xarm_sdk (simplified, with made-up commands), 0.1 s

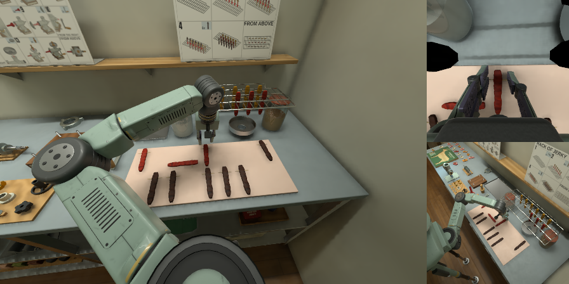R 703 -28 62, 24 5 -97, -3 -100 -6, 38. Base. Head -6 43. Camera 239 -9 475, 73 -8 -68, -11 -99 0
arm.set_servo_cartesian([703.3, -27.7, 62.0, -176.4, -14.0, -2.6])
arm.set_gripper_position(266)
base.move(0.0, 0.0, 0.0)
head.move(-6.3, 43.0)

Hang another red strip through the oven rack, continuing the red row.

arm.set_servo_cartesian([707.1, -26.4, 55.9, -176.4, -13.3, -2.6])
base.move(-0.1, 0.1, 0.0)
